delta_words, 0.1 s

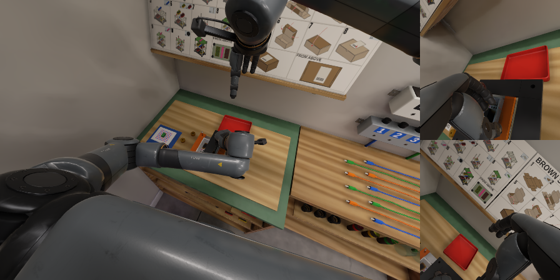R 77 259 377, 0 100 0, 28 0 96, 96, tips 17 -13 122, 29 106 123, 6 107 125, -18 107 121. L 66 563 339, 0 100 0, 36 0 -93, 31, tips 17 -23 123, 26 -71 125, 6 -71 124, -13 -42 57. Base. Head 16 56. Camera 712, 0 83 56, 100 0 0

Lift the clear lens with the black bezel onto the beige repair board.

R right 0 L right 43 down 6 near 27 tipaway 0 close 15t503472491i499516496m500515495r500501500 B500500500 E500500
